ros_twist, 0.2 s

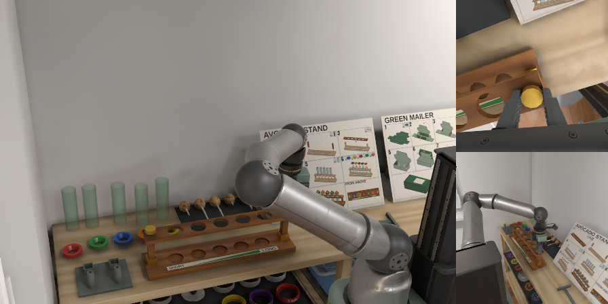R 143 -338 136, 0 0 -100, -97 24 0, 29. Base. Camera 765 865 985, -30 -84 -45, -95 33 3

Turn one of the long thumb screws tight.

twist: {linear: {x: 0.000, y: -0.003, z: 0.000}, angular: {x: 0.01, y: 0.01, z: -2.12}}
gripper: {position: 0.019}
cmd_vel: {linear: {x: 0.000, y: 0.000}, angular: {z: 0.00}}
